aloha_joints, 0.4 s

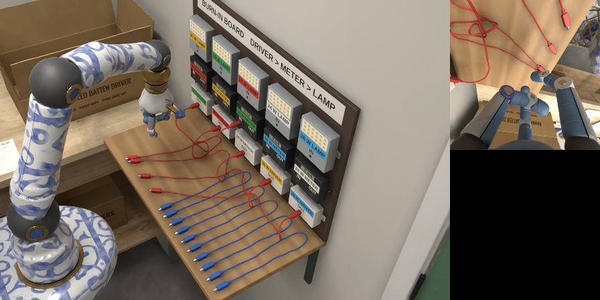R joints 10 15 36 103 -3 62 -140, 445 174 126, -2 11 -99, -97 23 4, 29, tips 0 28 102, 17 10 147, -17 10 147. Torso joints 526. Base. Camera 25 -831 1053, 40 61 -68, 85 -53 2
[0.174, 0.266, 0.633, 1.806, -0.058, 1.090, -2.446, 0.20, 0.000, 0.028, 0.102, 0.017, 0.010, 0.147, -0.017, 0.010, 0.147, 0.526, 0.000, 0.000, 0.000]

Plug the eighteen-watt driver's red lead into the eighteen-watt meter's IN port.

[0.093, 0.468, 0.643, 1.801, 0.045, 1.186, -2.288, 0.20, 0.000, 0.028, 0.102, 0.017, 0.010, 0.147, -0.016, 0.009, 0.146, 0.526, 0.000, 0.000, 0.000]
